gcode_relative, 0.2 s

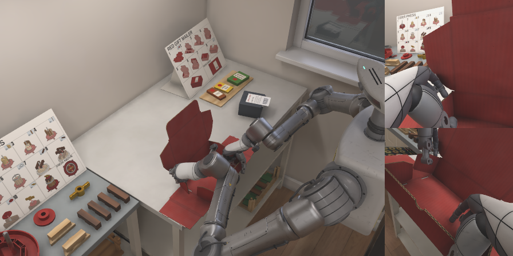R 531 -68 21, -15 14 -98, 93 35 -9, 49, tips 11 6 134, 16 96 134, 7 47 78, -11 44 70. L 641 117 69, 25 -34 -91, -84 -55 -3, 25, tips 15 -23 122, 16 -81 124, 7 -47 80, -11 -43 72. Base. Camera -30 1006 1257, 45 -62 -64, -81 -59 1

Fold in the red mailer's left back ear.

T1 G91 G1 X0.0 Y0.0 Z0.0 A0.0 B0.0 C0.0 S49.1
T1 M100 (thumb) -1.3 -4.8 0.2
T1 M100 (index) -0.4 2.8 0.7
T2 G91 G1 X-1.9 Y-23.3 Z-9.6 A4.1 B-4.5 C0.7 S23.0
T2 M100 (index) 0.9 0.5 0.0
M100 (base) 0.0 0.1 0.0
